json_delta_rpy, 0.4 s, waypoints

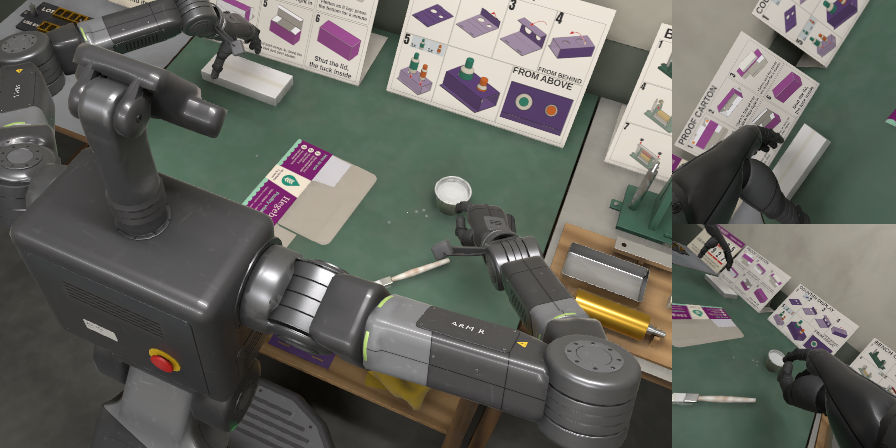R 368 -343 949, 17 19 -97, 91 35 23, 0, tips 32 78 95, 29 110 121, 5 40 64, -10 38 59, -22 37 54. L 614 255 940, 4 19 -98, -95 30 2, 96, tips 15 12 123, 21 -106 124, 4 -106 126, -13 -106 122, -28 -103 103. Base. Camera -380 -425 1976, 54 24 -81, 42 -91 1

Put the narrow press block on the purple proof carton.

{"right": {"position": {"x": 0.2, "y": 0.1, "z": -0.4}, "rotation": {"roll": 0.1, "pitch": 0.0, "yaw": 0.0}, "thumb": {"thumb_x": 0.4, "thumb_y": 0.1, "thumb_z": 0.7}, "index": {"index_x": 0.1, "index_y": -0.3, "index_z": -0.3}, "middle": {"middle_x": 0.0, "middle_y": 0.0, "middle_z": -0.1}, "ring": {"ring_x": 0.1, "ring_y": 0.4, "ring_z": 0.4}, "little": {"little_x": 0.1, "little_y": 0.0, "little_z": -0.1}}, "left": {"position": {"x": 75.8, "y": 32.4, "z": -43.2}, "rotation": {"roll": 3.6, "pitch": -2.1, "yaw": 7.6}, "thumb": {"thumb_x": 0.0, "thumb_y": 0.1, "thumb_z": 0.0}, "middle": {"middle_x": 0.0, "middle_y": -0.2, "middle_z": 0.0}, "ring": {"ring_x": -0.1, "ring_y": -0.1, "ring_z": 0.0}, "little": {"little_x": 0.1, "little_y": -1.7, "little_z": -0.6}}, "base": {"forward": 0.0, "left": 0.1, "turn_left": 0.0}}
